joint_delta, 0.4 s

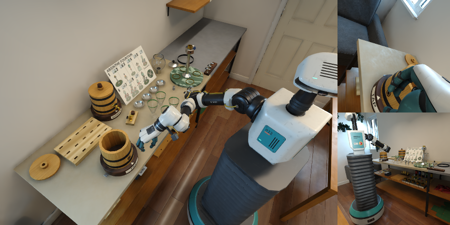R joints 1 55 133 28 -86 47, 431 -383 1031, 9 -6 -99, 95 -29 11, 27, tips 15 26 124, 23 68 125, 6 68 125, -10 40 66, -22 39 60. Torso joints 377. Base. Camera 688 74 1857, -44 -51 -74, -78 62 3

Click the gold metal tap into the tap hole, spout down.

R494512493507514506501t500500500i500500500m500500500r500500500l500500500 B518460454
